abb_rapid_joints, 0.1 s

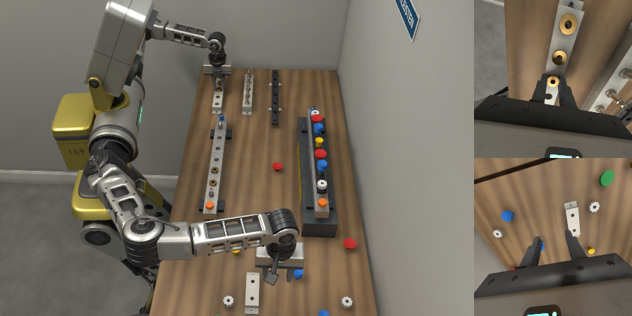R joints 118 65 -121 77 -77 88 -75, 469 -458 132, 0 0 -100, -99 11 0, 46. L joints 74 91 -83 106 -92 82 -81, 344 464 38, 0 0 -100, 99 -12 0, 22. Torso joints 387. Base. Camera 354 -1013 1113, 3 70 -71, 100 -5 -2
T_ROB_R: MoveAbsJ [118.1,64.6,-121.2,76.9,-77.1,87.5,-74.7], vmax, fine, tool0;
T_ROB_R: g_MoveTo 46.3;
T_ROB_L: MoveAbsJ [74.3,91.1,-82.9,106.3,-92.1,81.8,-81.4], vmax, fine, tool0;
T_ROB_L: g_MoveTo 22.2;
Set_torso [387.1];
Set_base [0.0,0.0,0.0];

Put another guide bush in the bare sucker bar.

T_ROB_L: MoveAbsJ [75.8,91.5,-80.7,107.0,-91.1,85.3,-81.3], vmax, fine, tool0;
T_ROB_L: g_MoveTo 0.0;
